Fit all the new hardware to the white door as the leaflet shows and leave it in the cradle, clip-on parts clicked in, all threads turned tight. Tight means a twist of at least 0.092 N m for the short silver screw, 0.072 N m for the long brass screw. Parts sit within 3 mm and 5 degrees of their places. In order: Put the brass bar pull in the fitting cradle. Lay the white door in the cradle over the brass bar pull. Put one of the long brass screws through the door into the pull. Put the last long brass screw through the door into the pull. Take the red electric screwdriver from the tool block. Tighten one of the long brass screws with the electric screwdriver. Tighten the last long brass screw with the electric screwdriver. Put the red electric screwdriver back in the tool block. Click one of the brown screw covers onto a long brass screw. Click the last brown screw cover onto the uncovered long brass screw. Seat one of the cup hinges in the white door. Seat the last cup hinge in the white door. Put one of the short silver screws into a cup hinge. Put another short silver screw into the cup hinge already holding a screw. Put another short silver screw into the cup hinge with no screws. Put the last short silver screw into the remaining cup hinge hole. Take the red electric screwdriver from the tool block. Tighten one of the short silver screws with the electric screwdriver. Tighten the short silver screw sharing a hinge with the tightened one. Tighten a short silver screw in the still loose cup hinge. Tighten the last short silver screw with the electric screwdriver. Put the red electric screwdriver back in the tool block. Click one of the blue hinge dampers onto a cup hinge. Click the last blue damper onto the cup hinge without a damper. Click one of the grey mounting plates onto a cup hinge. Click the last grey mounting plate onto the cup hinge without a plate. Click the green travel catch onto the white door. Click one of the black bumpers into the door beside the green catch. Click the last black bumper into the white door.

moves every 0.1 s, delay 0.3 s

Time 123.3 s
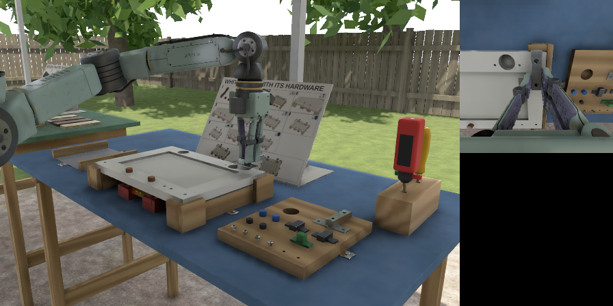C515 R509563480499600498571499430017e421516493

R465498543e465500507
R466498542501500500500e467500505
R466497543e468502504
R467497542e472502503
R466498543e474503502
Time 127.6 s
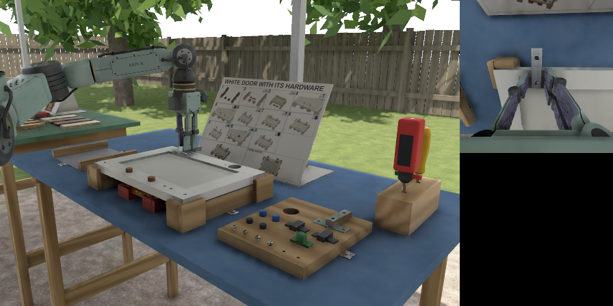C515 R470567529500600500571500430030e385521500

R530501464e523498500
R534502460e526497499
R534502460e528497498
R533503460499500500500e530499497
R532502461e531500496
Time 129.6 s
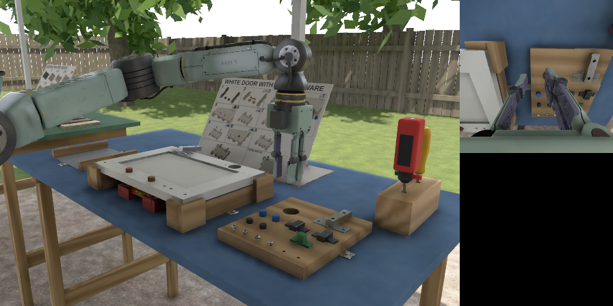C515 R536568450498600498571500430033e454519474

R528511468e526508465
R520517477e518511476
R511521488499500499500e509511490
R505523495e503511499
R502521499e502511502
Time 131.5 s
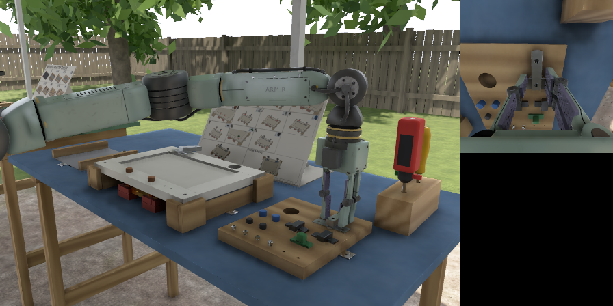C515 R555581428497600497571500430025e470526454

hold
hold
hold
R500496500
R500489500
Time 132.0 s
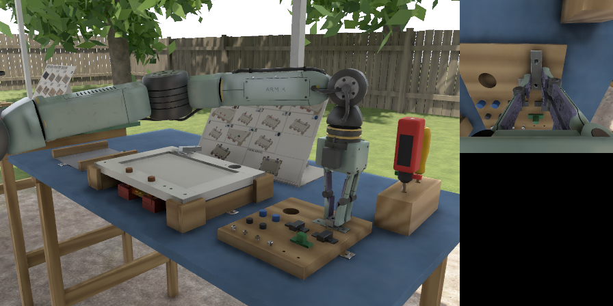C515 R555581428497600497571500430017e470526454

R496484504
R490486512
R483488524
R476488534500500500500e476491533
R472487538e471489535
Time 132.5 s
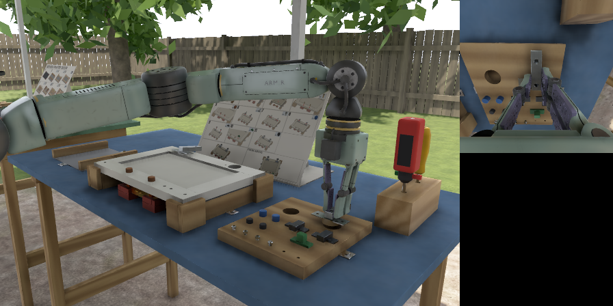C515 R553576430497600497571500430017e468524457

R469487540501500500500e468492535
R469488541e467493532
R470488541500501500500e469493528
R469487542e466494527
R469487542e465493524
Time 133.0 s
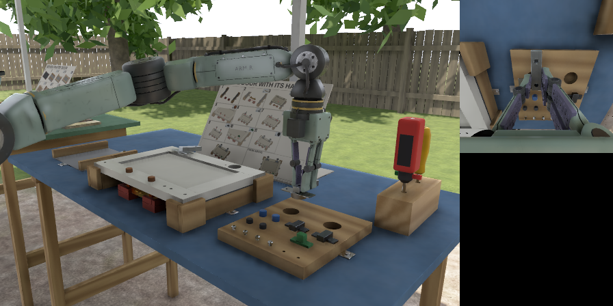C515 R536569453499600499571500430017e452519475

R469488542501500500500e467493521
R470488540e468494518
R470488541e468495516
R470487540e468494513
R472492537
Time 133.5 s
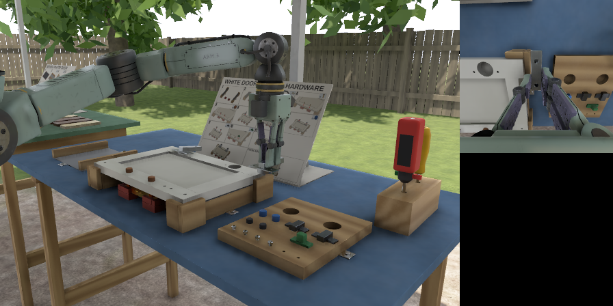C515 R521563473500600499571500429017e433516488

R477501531501500500500
R485511520
R493518511
R497516504
R499508501
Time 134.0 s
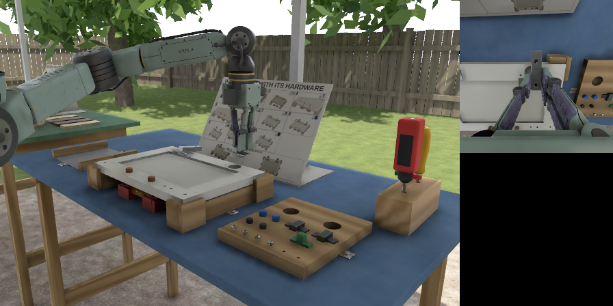C515 R507562492500600500571500429017e419516494

hold
hold
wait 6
Re499498500
R501502500
R501503500
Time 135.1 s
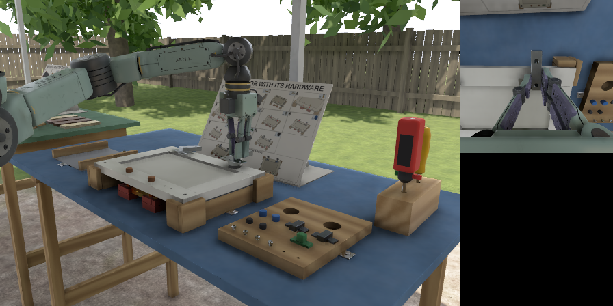C515 R507566492500600500571500429017e418519495

R500504499
R500504500
R500504500
R500504500
R500504500
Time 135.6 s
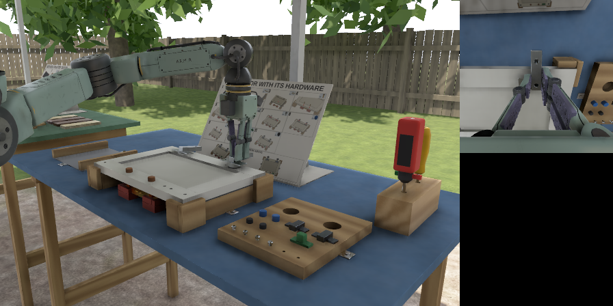C515 R507568492500600500571500429017e418519496

R500504500
R500504500
R500503500
hold
hold
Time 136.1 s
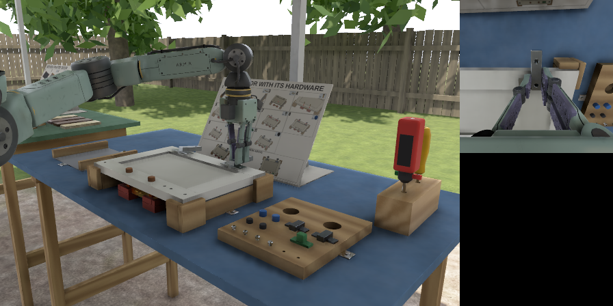C515 R507570492500600500571500429017e418520496

R500500500
hold
R500500500500499500512
hold
hold
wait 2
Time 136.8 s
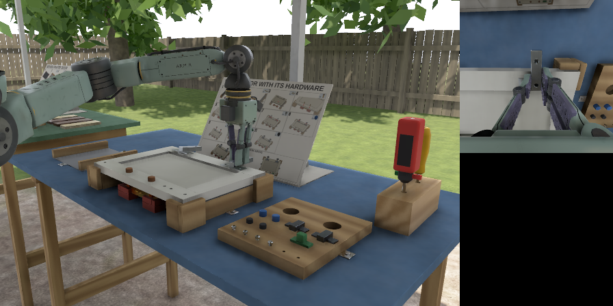C515 R507570492500600500571500430024e418521496

hold
R500495500e498495499
R500486500e500489497
R500480498500499500500
R500482493500496500500
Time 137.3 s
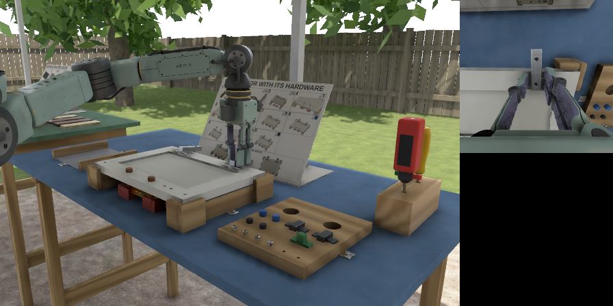C515 R507570492500600500571500430030e418520496

R499489488500491500490
R499497482500485500500
R498502478500482500500
R499503477500481500500e499495499
R499503476500481500500e500493498
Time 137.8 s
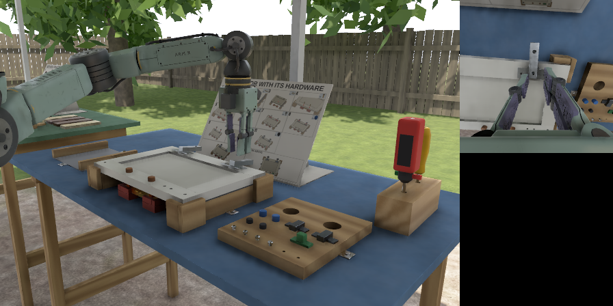C515 R507562487500600500580500440022e418516495

R498503476500481500500e501494498
R498503476499481500500e502495498
R499503477499481500500e503494497
R498503476500481500500
R498502476500481500500
